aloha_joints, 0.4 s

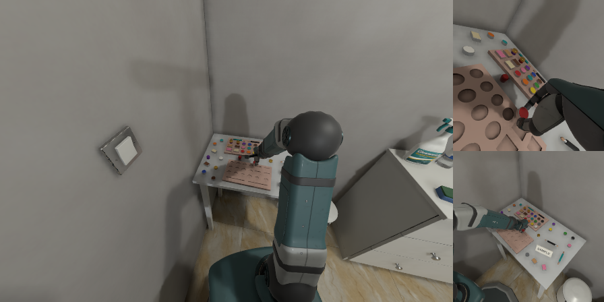R joints 12 24 118 1 0, 586 -99 46, 1 0 -100, 98 -21 1, 11, tips 15 29 124, 16 64 125, 6 45 63. Torso joints 530. Base. Camera 22 161 687, 72 -11 -68, -15 -99 0
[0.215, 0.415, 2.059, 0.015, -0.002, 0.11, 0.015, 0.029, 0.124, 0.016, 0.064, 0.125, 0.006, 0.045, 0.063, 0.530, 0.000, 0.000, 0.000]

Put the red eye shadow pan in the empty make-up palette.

[0.177, 0.408, 2.089, -0.006, -0.001, 0.00, 0.016, 0.039, 0.121, 0.017, 0.055, 0.123, 0.006, 0.045, 0.063, 0.530, 0.000, 0.000, 0.000]
